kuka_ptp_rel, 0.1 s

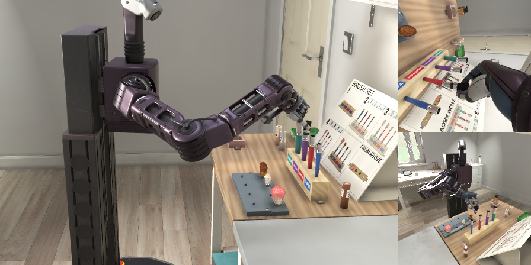R joints 71 53 -48 92 99 -64 -80, 583 -184 200, 70 10 -71, -13 99 2, 7, tips 13 26 105, 13 53 105, 6 37 55, -8 35 48, -18 35 44. Torso joints 558. Base. Camera 351 -1564 637, -5 95 -32, 100 6 1

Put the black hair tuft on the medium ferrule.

PTP_REL {A1 0.37, A2 -1.10, A3 -0.23, A4 -1.04, A5 -0.52, A6 -0.05, A7 -0.04}
GRIP(0.0)
